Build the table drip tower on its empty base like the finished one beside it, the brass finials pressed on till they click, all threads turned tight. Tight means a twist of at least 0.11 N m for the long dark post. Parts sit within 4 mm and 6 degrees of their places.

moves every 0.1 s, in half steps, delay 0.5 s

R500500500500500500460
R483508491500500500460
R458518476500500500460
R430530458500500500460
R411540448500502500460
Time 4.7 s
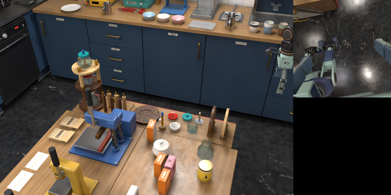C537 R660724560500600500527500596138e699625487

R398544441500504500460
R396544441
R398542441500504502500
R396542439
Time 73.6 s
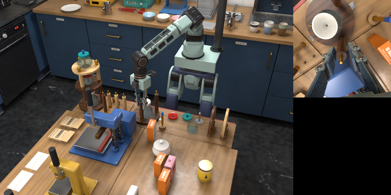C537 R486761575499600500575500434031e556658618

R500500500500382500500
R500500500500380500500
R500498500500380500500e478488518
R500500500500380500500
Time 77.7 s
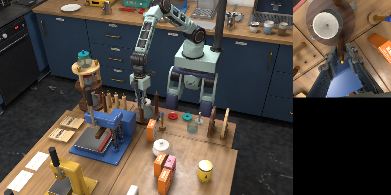C537 R486761575500600500572500431020e515653649

R500500502500618500500
R500500502500620500500
R500500500500618500500
R500500500502618500500
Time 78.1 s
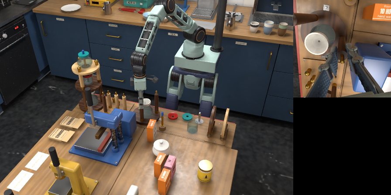C537 R486761575500600500492500400020e521651645

R500500500502620500500
R500500502500620500500
R500500502500618500500
R500500500500620498500
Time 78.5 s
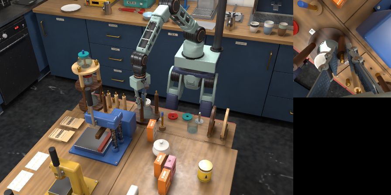C537 R486761575499600499417499444020e527649641

R500500500500618498500
R502500500500618500500
R502502500500620500500
R500502500500618498500
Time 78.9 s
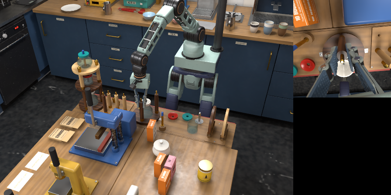C537 R486761575499600499405499530020e533649637

R500502500500618498500
R502502500500618500500
R502502500500620500500
R502502500500622500500e532514473
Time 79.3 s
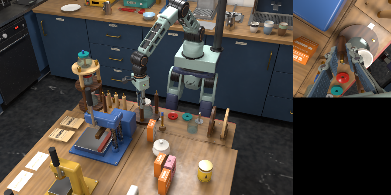C537 R486761575499600500475500597020e540650631

R502502500502618500500
R502502500502618500500
R502502500502618500500
R500502500500620500500
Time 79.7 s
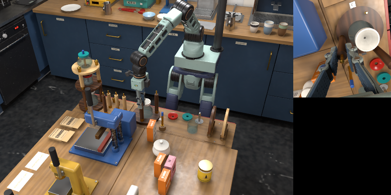C537 R486761575500600499550501587020e543651628

R500502500500620498500
R500502500500612498500
R502502500502570500500
R502500500502524500500
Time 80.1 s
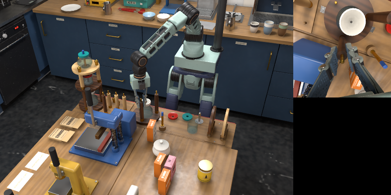C537 R486761575499600499599501515020e550654623

hold
R500500500500500500500
hold
R500500500500500500511
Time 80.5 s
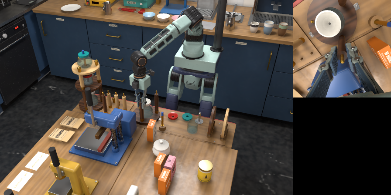C537 R486761575499600499578500437020e555658619

hold
hold
hold
R500500500500492500500
R500500500500450500500
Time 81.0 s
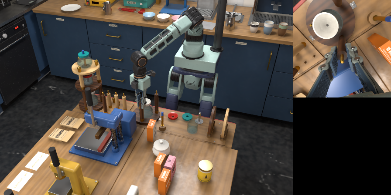C537 R486761575499600499575500434020e556658618

R500500500500406500500
R500500500500386500500
R498500500500380500500
R500500500500380500500
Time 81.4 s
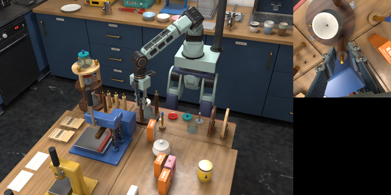C537 R486761575499600499575500434031e556658618

R500498500500380500500
R500498500500382500500
R500500500500380500500
R500500500500382500500
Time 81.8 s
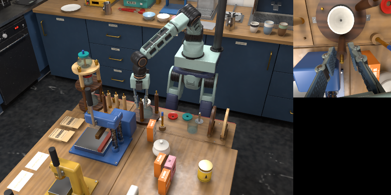C537 R486761575499600500600501497031e552656621

R500500500500382500500
R500500500500382500500
R500500500500382500500
R500500500500382500500
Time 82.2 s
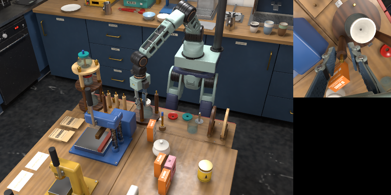C537 R486761575499600500564500577031e546652626

R500500502500382500500
R500500502500380500500
R500500500500382500500
R500500498500382500500
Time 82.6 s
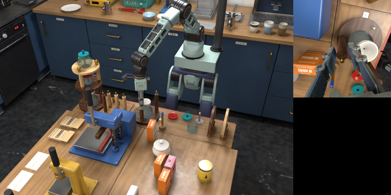C537 R486761575499600500480500598031e541650630

R500500500500380500500
R500500500500380500500
R500500500500382500500
R500500500500382500500e479504514
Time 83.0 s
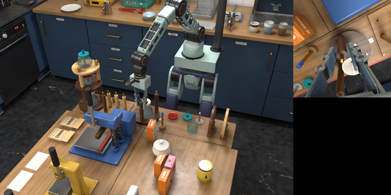C537 R486761575499600500411499546031e535649635

R500500502500382500500
R500500500500382500500
R498500500500380500500
R500502500500380500500
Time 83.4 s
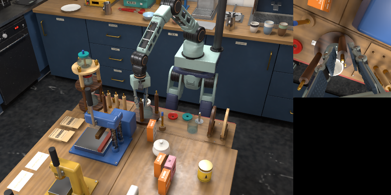C537 R486761575499600499409499459031e529649639

R500500500500380502500
R500500500500380502500
R500500500500390500481
R500500500500432498500
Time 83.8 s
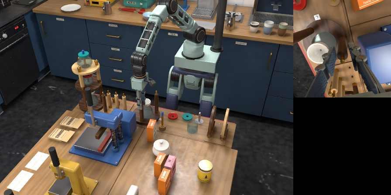C537 R486761575500600500475500403031e524650643

R500500500500474500500
hold
hold
hold
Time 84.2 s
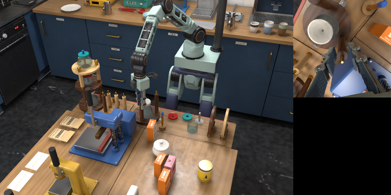C537 R486762575499600500560501420031e518652647

hold
hold
R500500500500550500490
R500500500500600500500
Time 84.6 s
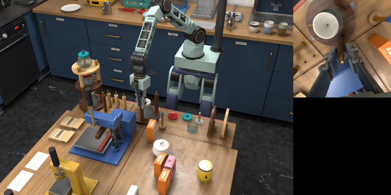C537 R486762575500600500575500434020e516653648

R500500500500618500500
R500500500500620500500
R500500500500620500500
R500500500500618500500
R500500500500618500500
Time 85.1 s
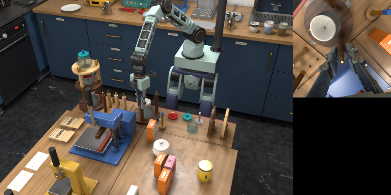C537 R486762575500600500556500417020e517652648

R500500500500618500500
R500500500500618500500
R500500500500618500500
R500500500500620500500
